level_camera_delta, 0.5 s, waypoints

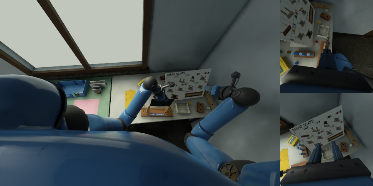R 436 489 317, 12 74 66, 99 -1 -17, 34. L 182 581 286, 57 82 0, -1 0 -100, 3. Base. Camera 868, 0 87 50, 100 0 0

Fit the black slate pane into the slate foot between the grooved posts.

R501500500 L500512500500500500497 B500500500
